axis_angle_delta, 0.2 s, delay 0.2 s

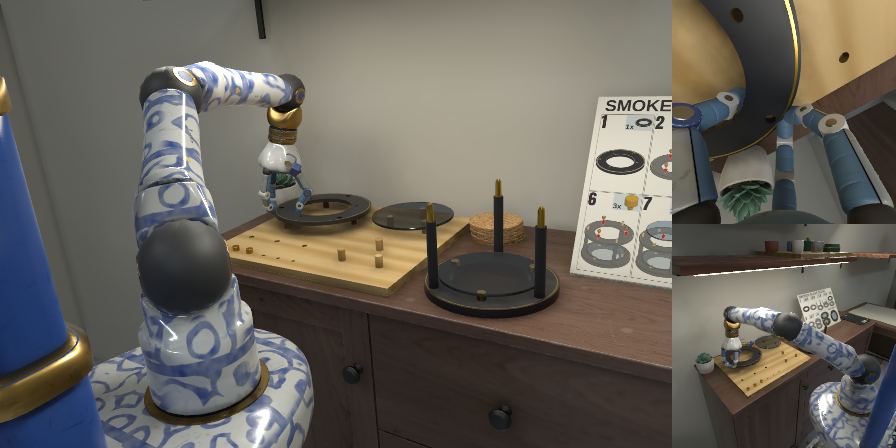R 556 296 53, -11 20 -97, -47 85 23, 23, tips 0 -48 146, 5 3 145, -3 3 145. Base. Camera -363 -544 431, 76 56 -33, 57 -82 -9

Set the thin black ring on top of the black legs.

position: 0.0 -0.1 3.3; rotation: -0.86 -0.52 -0.02 2.6; gripper: 4.5; thumb: 0.0 4.9 -2.1; index: -4.2 -2.5 -5.9; middle: 4.4 -2.6 -6.2
base: 0.0 0.0 0.0
